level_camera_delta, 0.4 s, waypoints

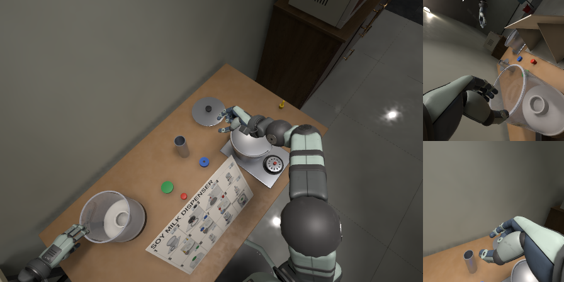R 14 618 336, -76 64 -6, -7 0 100, 18, tips 12 18 105, 13 61 106, 5 36 62, -9 34 55. L -446 771 -1, 4 94 34, -51 31 -80, 37, tips 13 -14 104, 18 -64 105, 3 -64 105, -10 -65 102. Base. Camera 1030, -2 91 41, 100 3 0

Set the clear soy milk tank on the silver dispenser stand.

R500500500500500500499t500500500i500500499m500500500r500500499 L497587499500500500501t500500500i500500500m500500500r500499500 B500500500
